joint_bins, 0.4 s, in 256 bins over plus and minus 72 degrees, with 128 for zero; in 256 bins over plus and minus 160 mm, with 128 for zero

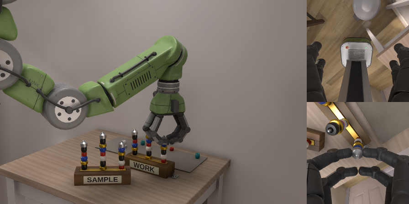R joints 70 -5 46 77 107 162 115, 222 -584 919, -1 0 -100, 22 -98 0, 14, tips 18 -16 130, 18 15 130, -18 8 128, -18 -8 128. L joints -29 -12 85 41 118 150 -123, 459 -10 987, 0 0 -100, 0 -100 0, 126, tips 18 74 147, 18 -74 147, -18 -74 147, -18 74 147. Torso joints 745. Base. Camera -658 -377 1253, 96 -18 -23, -18 -98 3

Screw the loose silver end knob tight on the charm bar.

128 126 127 131 125 132 166 22 128 126 129 128 130 129 128 129 128 128 128 128 128 128 128 128 128 128 128 255 128 128 128 128 128 128 128 128 128 128 128 128 128 128 128 128
